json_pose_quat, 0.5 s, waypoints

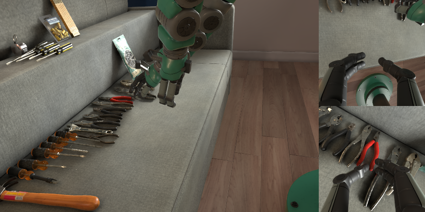R 846 -30 27, 72 6 -70, 38 -87 32, 13, tips 0 -15 145, 12 15 146, -12 14 146. L 634 150 124, 19 -29 -94, -14 -95 27, 29, tips 0 24 145, 12 -23 146, -12 -23 146. Camera 422 784 445, 33 -82 -46, -94 -33 -8
{"right": {"position": [0.846, -0.030, 0.027], "rotation": [0.073, 0.888, 0.245, 0.383], "gripper": 0.013, "thumb": [0.000, -0.015, 0.145], "index": [0.012, 0.015, 0.146], "middle": [-0.012, 0.014, 0.146]}, "left": {"position": [0.634, 0.150, 0.124], "rotation": [0.144, 0.983, -0.054, 0.103], "gripper": 0.029, "thumb": [0.000, 0.024, 0.145], "index": [0.012, -0.023, 0.146], "middle": [-0.012, -0.023, 0.146]}}

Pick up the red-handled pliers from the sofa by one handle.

{"right": {"position": [0.856, -0.028, 0.020], "rotation": [0.070, 0.890, 0.242, 0.380], "thumb": [0.000, -0.016, 0.146], "index": [0.012, 0.015, 0.147], "middle": [-0.012, 0.015, 0.147]}, "left": {"position": [0.634, 0.150, 0.125], "gripper": 0.030}}
